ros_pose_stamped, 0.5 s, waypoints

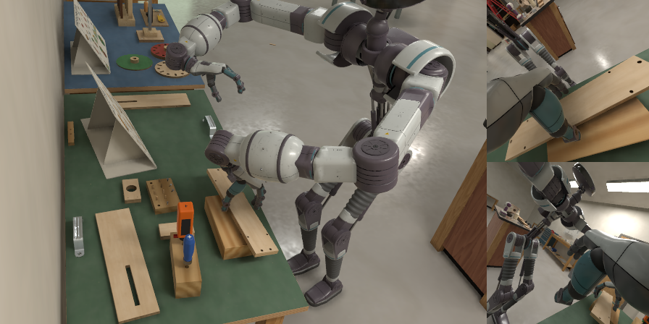R 454 -329 1036, -39 51 -77, -44 63 64, 96, tips 21 0 153, 29 117 155, 6 117 154. L 645 117 881, 13 -1 -99, 98 -13 13, 96, tips 21 0 153, 30 -116 155, 5 -116 155. Base. Camera 1322 1001 1888, -48 -64 -60, -85 51 13
right_pose: {position: {x: 0.4542, y: -0.3286, z: 1.0356}, orientation: {x: 0.285, y: -0.896, z: -0.319, w: 0.116}}
right_gripper: {position: 0.0964}
right_thumb: {thumb_x: 0.0213, thumb_y: -0.0002, thumb_z: 0.1530}
right_index: {index_x: 0.0295, index_y: 0.1166, index_z: 0.1548}
right_middle: {middle_x: 0.0060, middle_y: 0.1167, middle_z: 0.1541}
left_pose: {position: {x: 0.6446, y: 0.1174, z: 0.8811}, orientation: {x: 0.750, y: 0.658, z: 0.044, w: 0.049}}
left_gripper: {position: 0.0957}
left_thumb: {thumb_x: 0.0209, thumb_y: -0.0001, thumb_z: 0.1532}
left_index: {index_x: 0.0295, index_y: -0.1160, index_z: 0.1547}
left_middle: {middle_x: 0.0055, middle_y: -0.1164, middle_z: 0.1545}
base: {forward: 0.0000, left: 0.0000, turn_left: 0.000}

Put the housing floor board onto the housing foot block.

right_pose: {position: {x: 0.4543, y: -0.3287, z: 1.0355}, orientation: {x: 0.285, y: -0.896, z: -0.319, w: 0.116}}
right_gripper: {position: 0.0968}
right_thumb: {thumb_x: 0.0215, thumb_y: -0.0006, thumb_z: 0.1531}
right_index: {index_x: 0.0294, index_y: 0.1169, index_z: 0.1547}
left_gripper: {position: 0.0789}
left_thumb: {thumb_x: 0.0211, thumb_y: -0.0093, thumb_z: 0.1532}
left_index: {index_x: 0.0295, index_y: -0.1079, index_z: 0.1547}
left_middle: {middle_x: 0.0055, middle_y: -0.1071, middle_z: 0.1545}
base: {forward: -0.0001, left: 0.0000, turn_left: 0.000}
